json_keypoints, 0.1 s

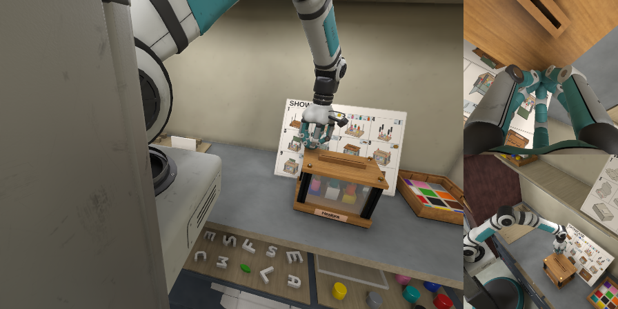R 611 -306 180, 0 0 -100, 30 96 0, 2, tips 0 -9 144, 9 -2 144, 6 8 143, -5 8 143, -8 -3 143. Base. Camera -133 -192 486, 86 20 -46, 25 -97 6
{"arm": {"points": [611.1, -306.1, 300.0, 607.9, -317.0, 180.0, 614.5, -295.7, 180.0], "thumb": [0.0, -8.5, 143.9], "index": [9.3, -2.3, 143.8], "middle": [6.0, 7.7, 143.5], "ring": [-4.8, 7.8, 142.9], "little": [-8.5, -2.7, 143.3]}, "base": [0.0, 0.0, 0.000]}

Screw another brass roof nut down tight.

{"arm": {"points": [611.8, -305.5, 296.0, 604.6, -313.1, 176.1, 618.4, -298.6, 176.0], "thumb": [0.0, -4.4, 141.3], "index": [-0.3, 0.5, 138.3], "middle": [1.0, 1.2, 139.0], "ring": [-0.9, 1.2, 138.4], "little": [-1.1, -0.5, 138.8]}}
